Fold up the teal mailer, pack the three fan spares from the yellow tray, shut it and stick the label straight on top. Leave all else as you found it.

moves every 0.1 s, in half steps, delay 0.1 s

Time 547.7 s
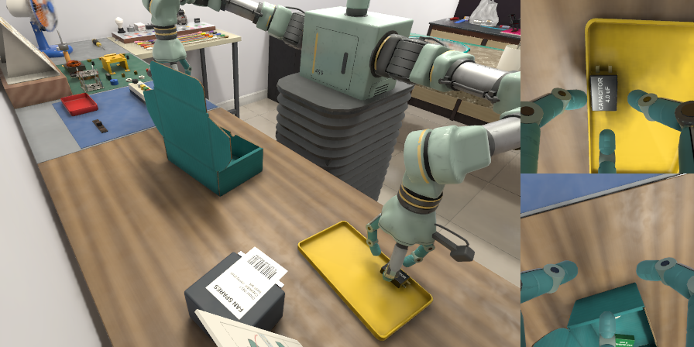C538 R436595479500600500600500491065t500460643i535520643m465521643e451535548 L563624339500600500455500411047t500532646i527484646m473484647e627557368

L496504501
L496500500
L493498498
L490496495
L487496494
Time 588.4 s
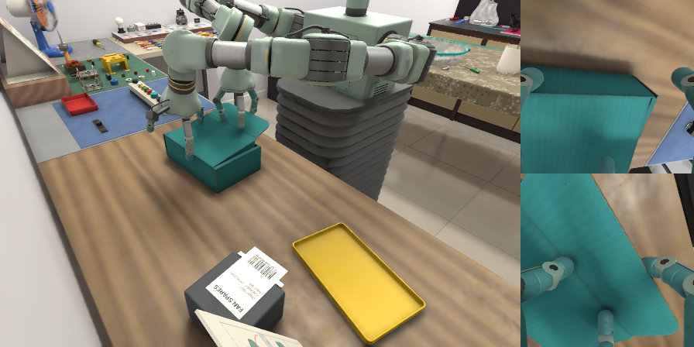C538 R487605448500600500594500467071t500455646i538521646m463520646e457534511 L449605425479595524402478503136t500576647i566462647m434462646e532549400

Rt500496500i501502500m495504500
Ri501502500m496504500
Rt500497500
Rt500498500i501501499m497502500
Ri504502499
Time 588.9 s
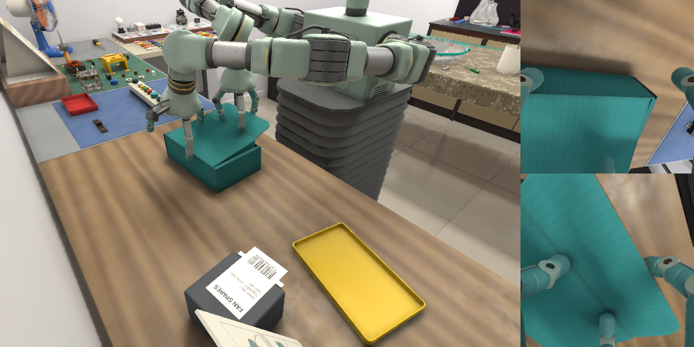C538 R486605448500600500594500467079t500451646i540523647m459523646e457534510 L449605425479595524403478503136t500576647i566462647m434462646e532549400

Rt500490500i512507499m488507500
Rt500479500i522512499m479513500
Rt500477500i527515498m471517498
Rt500486500i514508500m483510499
Rt500495500i503502501m496502500
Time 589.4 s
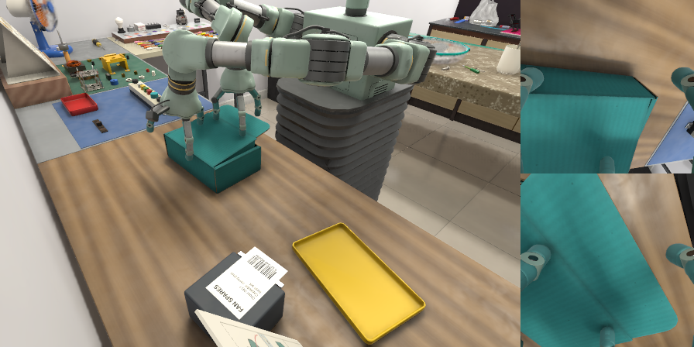C538 R487605448500600500594500467133t500428647i565538646m435538646e457535510 L449605425479595524403478503136t500576647i566462647m434462646e532549400

Ri496498501m504498501
Rm504497501
Rt500501499 L505500502
Rt500501500m501499500 L509510505500496500500
R503496501 L510518509501492502500
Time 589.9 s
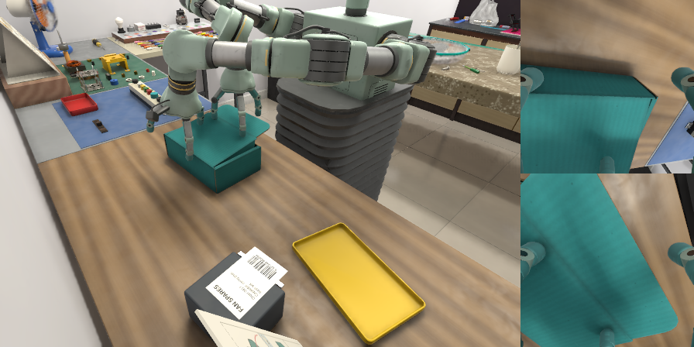C538 R487605448500600500594500467131t500426646i563536647m436537647e457534510 L450605425479595524403478503136t500576647i566462647m434462646e532549400

R503490501 L513520510501490502500
R503482501 L511514506501492502500
R503476503
R505476507500498500500t500505500i496498500m504498500 L505500502
R506482510500492500500
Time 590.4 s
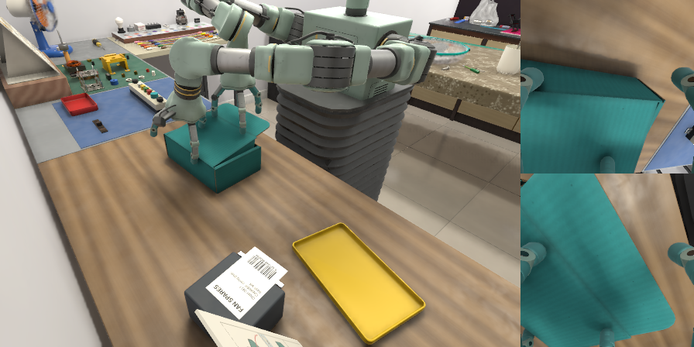C538 R487603448500600500594500467130t500427647i563536647m437536647e457533511 L451608426477594524403477498136t500576647i566462647m434462646e534550398

R508490514500488500500i496498500m504498500 L503500503500500500500
R510496515t500502500i496498500m504498500
R513496516t500507500i496498500m504498500
R513496516t500502500i496497500m504497500e500494506
R512496515t500507500i496497500m504497500
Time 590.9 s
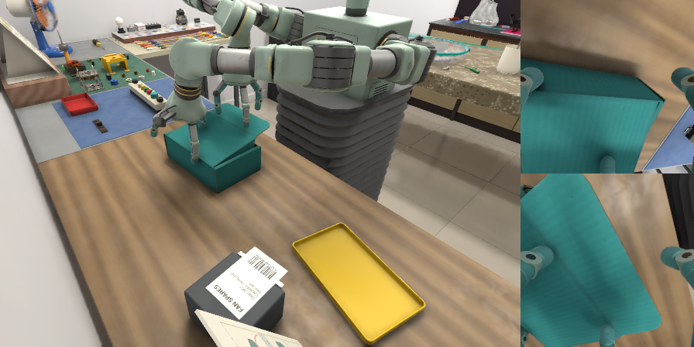C538 R488601451500600500596500472114t500435647i556533647m443533647e457532513 L451609426478594524403477498136t500576647i566462647m434463646e534551397

R512498515t500501500i496497500m505497500
R512498515t500507500i496498500m505498500 Lm500498501
R512498515t500501500i496498500m505498500
R512496515t500508500i496498500m505497500 Lm500498500
R512496515t500502500i496498500m504497500
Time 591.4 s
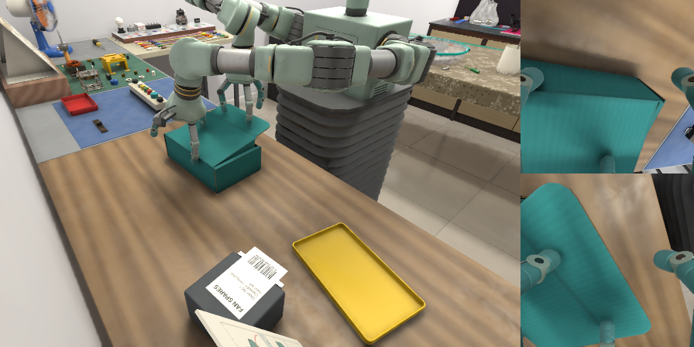C538 R491601454500600500596500472101t500441647i550529647m450529646e457531514 L451609426478594524403477497136t500576647i566462647m434462647e534551397

R512496515t500507500i496498500m505497500
R512498515t500501500i496498500
R512498515t500507500i496497500m505498500
R512498515t500501500i496497500m504498500
R512496515t500507500i496497500m504497500
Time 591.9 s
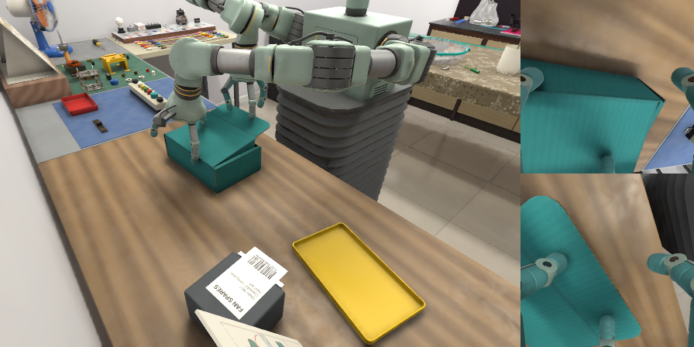C538 R493601457500600500596500472086t500449647i545526647m457525646e457530516 L451609426478594524403477497136t500576647i566462647m434462647e534551397

R512496515t500504500i495498500m504498500
R511504513t500504500i496498500 L501500504497500499500
R511526511t500505499i493496499m507496499 L501504504492502497500m500498499
R509546505t500502500i499499500m501499500 L500506506488502492500
R506558504 L500508506488502492500
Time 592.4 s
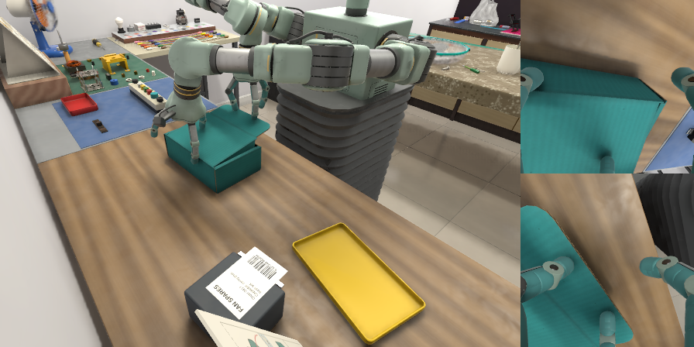C538 R495603459500600500596500472071t500455646i537521646m463522646e456531516 L451609427479595522402479498136t500576647i566462647m434462646e533550398

R501560502497500503500m497501501 L501504504491502493500
R497558499491500510500m497501501 Lm500501500
R496554495486500514500m497501501
R494544490483500517500
R494538491484500515500t500499500m497501500
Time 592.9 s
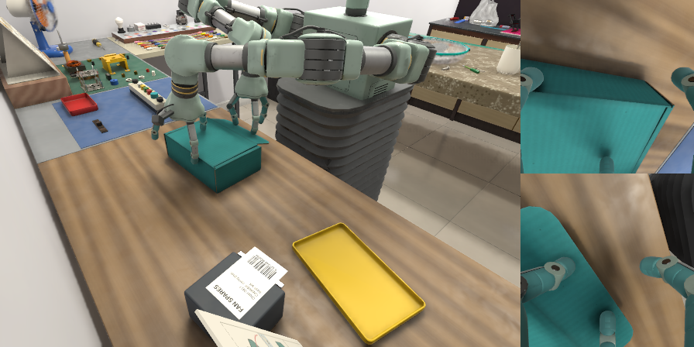C538 R494615459494600495596504472073t500456647i539522647m462522647e454538514 L451610427483597518401483501136t500576647i566462647m434461646e530549402

R505530502
R519526516t500499500 L503498501501500502500
R530520527 L502494499504500505500
R531516529 L504492499507498506500
R523508521 L504492499
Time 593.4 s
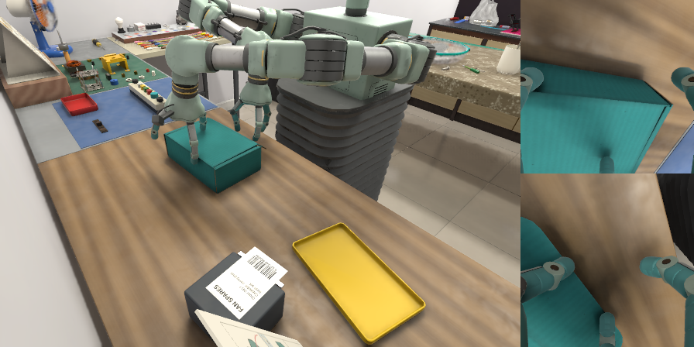C538 R496621461489599489596508471075t500455646i539522647m460523647e454541512 L451610427482597519402481500136t500576647i566462647m434462646e531549402

Rm500499500
Rm500499500
hold
Rm501498500
hold
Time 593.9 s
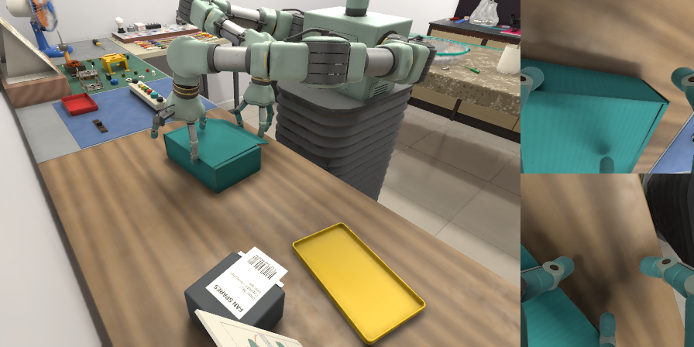C538 R498622463489599489596507472075t500455647i539522647m460523647e454542511 L451610427480596521402480499136t500576647i566462647m434462646e532550400

hold
R502498499
hold
R504498499
Li500499499
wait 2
R500502500493500509500e504492494 L503496501501500502500
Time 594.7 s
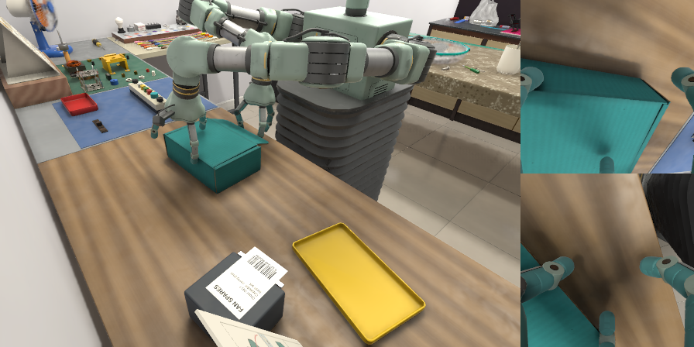C538 R499622463489599489596507472073t500455647i539522647m462522647e454542511 L451610427480596521402480499136t500576647i566462646m434462646e532550400

R500502500485500517500m499500500 L504494500503498503500i499498500
R495494493 L505490496509496507500
R490480487492500507500m498499500 L506486493516494513500
R481470479 L505482490524490517500
R475464475 L504480488529486519500
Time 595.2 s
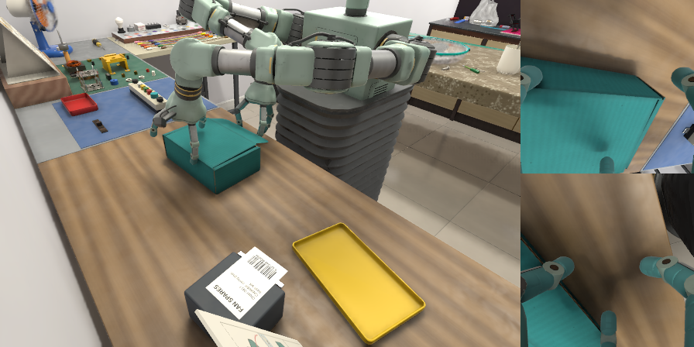C538 R497621461482597482595512471073t500455647i539522647m463523646e455540510 L451608426475593526403475496137t500576647i568463646m434462646e534551397

R471462469m496498500 L504480488532482515500i495497501
R466462464499502503500m495498500 L504480488531480514500i494497502
R463466461494502507500t500501500m493497501 L503484490530480510500
R461472460489502511500 L503486490526482507500i491496503
R459480460484500515500m492497501 L502492493519486503500i490496503
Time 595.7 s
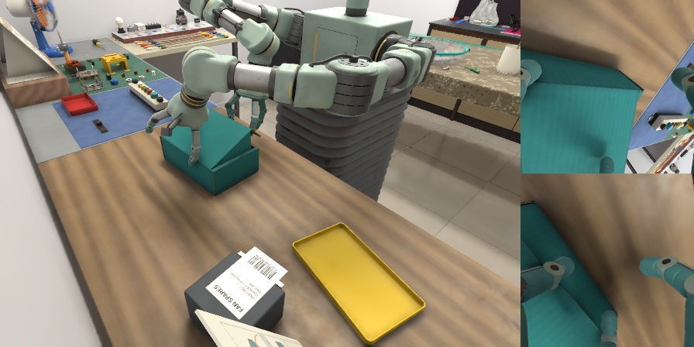C538 R491614455480596481595514471072t500455647i539522647m464524647e455536513 L450604423461583540408467479138t500576647i572466646m434462646e542557387

R459490462485500517500e503492497 L502494499513490499500i490495502
R466496468488502513500t500499500 Li490494501
R479496478m494498499 Li491493501m501500501
R505486502503502497500 L504500505i491492500
R528474528514502486500m493498500 L504500505502498499500i492491500m502499501
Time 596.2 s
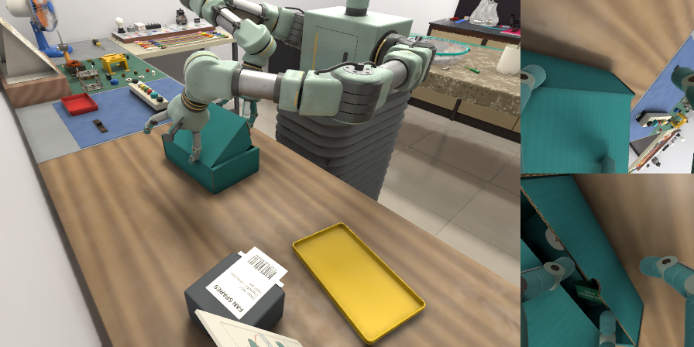C538 R484612448472592473593519470073t500455647i539522647m462522647e456534513 L450603422458579544409468473136t500576647i565463647m433463646e544560385

R548456546520500479500
R555446554523500476500
R554440550521500477500m497499500 Li497496499
R547434544520502479500m499500500 Li498497499
R527426526 Li501500500
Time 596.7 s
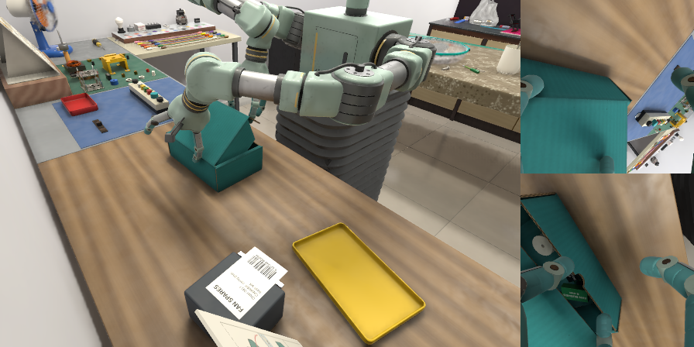C538 R494603458486598486595510472076t500455647i539522647m456520647e457530516 L450603422458579544410468472134t500576647i560456647m434462647e545560385

R507422506m502501500 Li502502500
R485434484m504502500 Li504504500
R472454472 Li504504500
R475476475 Li504504500
hold
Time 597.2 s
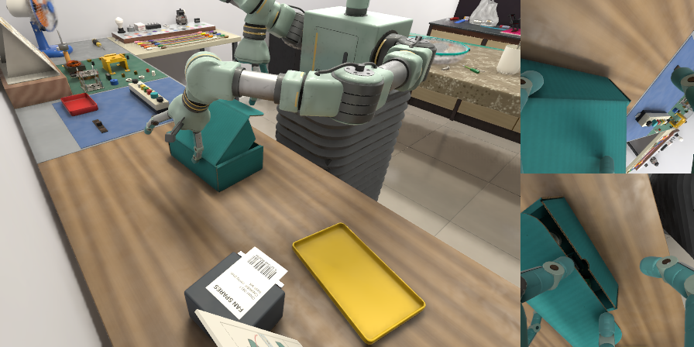C538 R493590457490599490596507471075t500455647i539522647m460523647e459523520 L450603422458579544410468472135t500576647i564460647m434462647e545560385

R497496497m501500500 Li501501500
hold
hold
hold
hold
R496496491 L505498507498502501500
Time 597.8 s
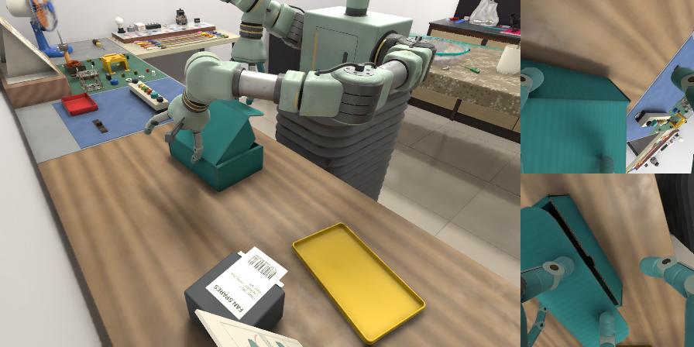C538 R491590456490599490596507471074t500455647i539522647m461523647e459522520 L450603422458579544410468472136t500576647i566462647m435462647e545560385

R491494482500502500500 L509498512498504501500
R492506484e502504489 L509498512
R494522491500502500500
R496538495497502503500 Lm499499500
R493546494494500507500
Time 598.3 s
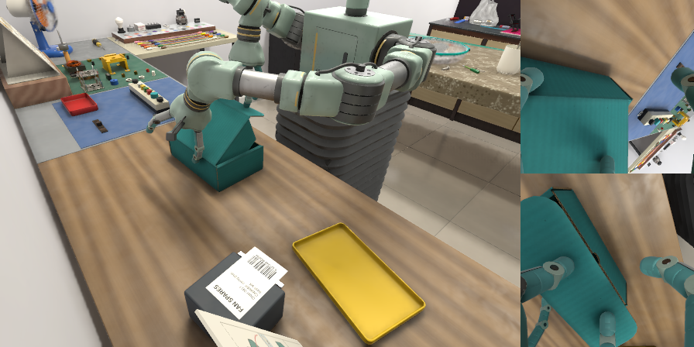C538 R490592453490599490595507470074t500455647i539522647m461523647e460523518 L451604423458579544409467473135t500576647i566462647m435462647e545560385

R487550490486500514500
R484548487480500521500
R483542485477500524500 L503498503497502499500
R487536484477500524500 L505498507495504498500
R492536490481500518500 L504502511490508497500
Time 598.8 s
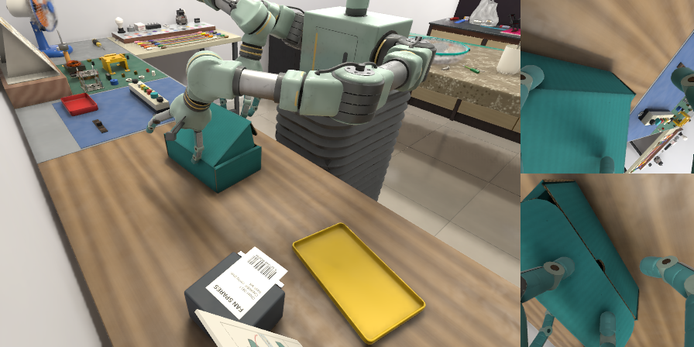C538 R486602450477595479594516469073t500455646i539522647m462523646e458527516 L451604423459580544409467474137t500576647i567464647m433461647e545560385

R498538494484498515500m499499500 L505504513486510497500i497497500
R503534501 L504506516483512494500
R506530504 L505508517480512493500i495496501
R507526506 L505508517479512491500
R509522507500500500500m498500500 L504508516481510490500i494496501
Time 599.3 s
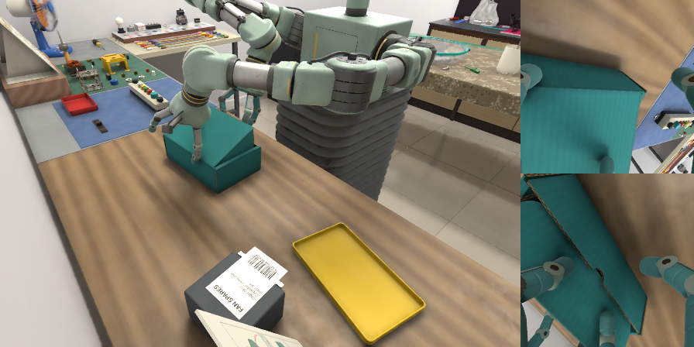C538 R486609450470591471592521468073t500455646i539522647m462522646e457531513 L451605425465586537406468486138t500576647i569463646m433462647e542557388

Rm498500501 L504506511488506492500i494496501m501500500
R503504503 Li494497501
Rm497499501 L504500505i494497501
Li493497501m502499500
Rm496499500 Lm503498500
Rt500499501
L497500499496500500500i493497501
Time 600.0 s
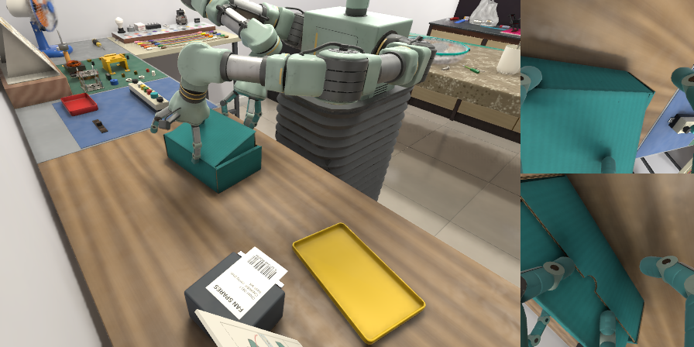C538 R487612450470591471592521468073t500455646i539522647m462522647e457533512 L452607426470590533405471492138t500576647i567462646m433463646e539554391

R501496502m495500500 L494502496493500498500i492497501m503498500
R505492507t500499500 L494504496490500497500m504498500
R510486513502500499500e504486505 L497504499490502495500i494499501
R515466518510500492500 L501504502490502495500i496501501m507500502
R515446516519498482500m501500500 L501504504491502495500i497501501
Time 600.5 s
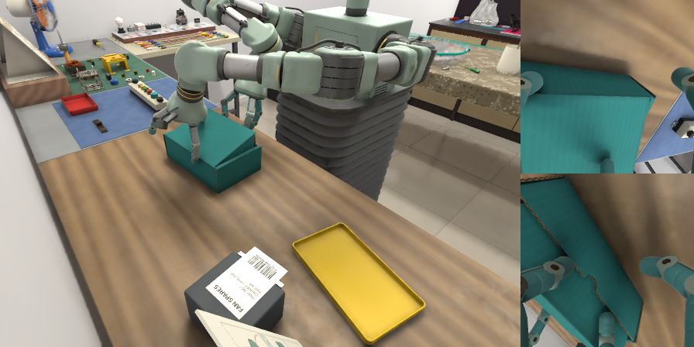C538 R487611451470591471592521468075t500455647i539522647m459522647e457532512 L451607425472591529404472494137t500576647i563459647m432461645e537553394

R500434500524498473500t500501500m502500500 Li498501501m506501502
R483438483527498470500m503500500 Li499501501
R468454467529498469500 L501500502i500501501m505501502
R461476461528496472500 L501498502i501502500
R466508464518496480500 L499492498i501502500m505502502
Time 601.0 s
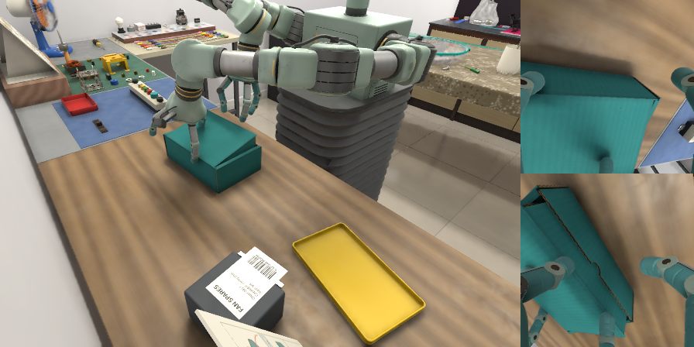C538 R486600451486598487595509471074t500455647i539522647m460523647e458527516 L451608426474593527403475496135t500576647i563460647m434461646e535552396

R477534475 L498480494i503501500
R489542489 L497462486498500501500i503500499
R500538500 L502446478498498501500t500496500i498502499m502502499
R506530504 L515446466498490494500t500488500i491506499m507506499
R507528506 L531456460498478490500t500488500i491506500m507506499
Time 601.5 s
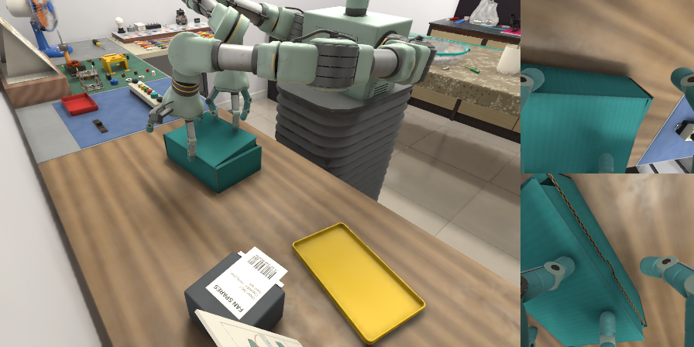C538 R482605446496600495596503473074t500455647i539522647m461523647e457532512 L450603423474593526403474496131t500575647i564462647m439463648e535549396

R503522503 L543466455499470486500t500491500i490506500m508506500
R503518503t500500499 L547470456498466484500t500495500i490506500m509506500
R503514503 L549470455497466482500t500495500i490506500m510506500
R503512503 L546470458495466483500t500494500i490506500m510505500
L539472463496466484500t500493500i491505500m509505500
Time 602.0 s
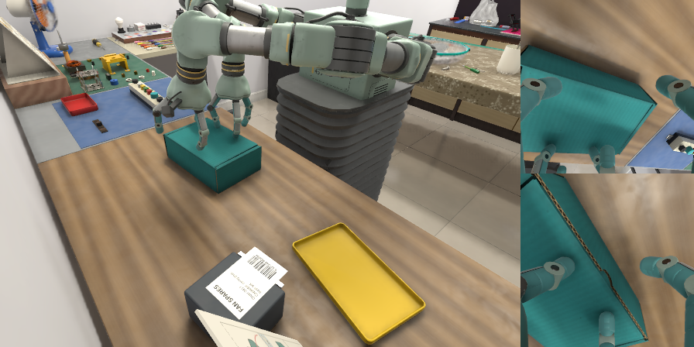C538 R482610446495600494596503473074t500455646i539522647m461522647e456535512 L458595414479596520404484477098t500561647i548472647m452473647e540541393

Rm501501500 L532478472498470484500t500492500i496502500m504502500
R503488501 L519486484500478489500t500492500i496502500m503502500
R501472504 Lt500492500
R499446509 Lt500494499i487508498m512507498
R495430515 Lt500498500i499501500m501501500
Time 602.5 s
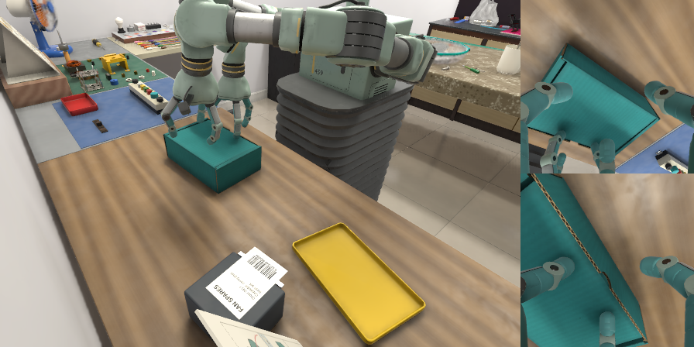C538 R482610447495600495596503473074t500455646i539522647m461523647e456535512 L464592408485598515409493458077t500548647i540477647m460477647e543537392

R497442514 Lt500499500m498499500
hold
L503498501t500499500
Li501499500
hold
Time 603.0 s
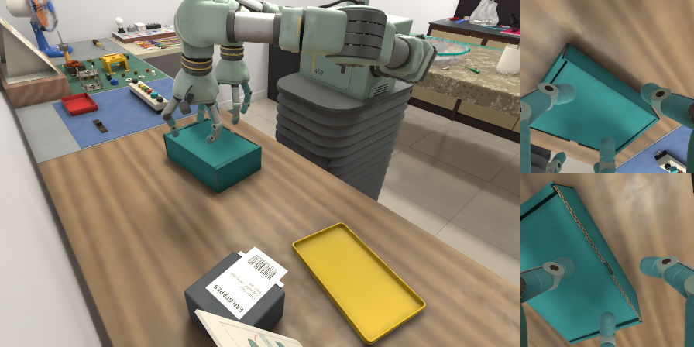C538 R482601449495600495596503473074t500455646i539522647m461523647e457530515 L464591408485598515409493458073t500545647i538478647m462478647e543537393

R499498503500498500500 L505496496498498501500t500496496i496502495m504502495
R483494511499488498500 L511494479498484501500t500495495
R459490520496474495500 L518490452497468503500t500494494i496503494m504503494
R428486530493466494500 L525488428498456505500t500496499i496503499m504503499
R407484536493462494500t500496500i503502500m497501500 L532486412498454507500t500488497i486508495m514508495
